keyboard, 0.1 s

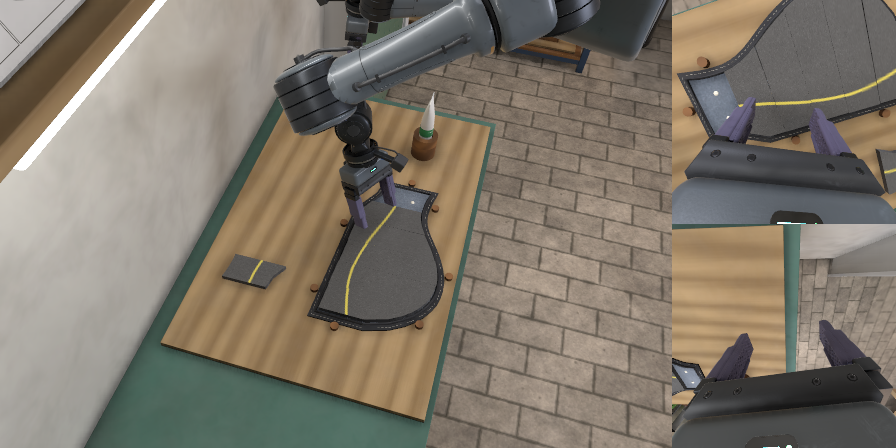R 70 975 1306, -5 100 -1, 13 2 99, 94. L 109 1036 877, 26 93 -25, -72 1 -70, 76. Base. Camera 1111, 2 78 63, 100 -3 0

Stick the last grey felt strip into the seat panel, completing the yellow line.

L> a12 s7 e8
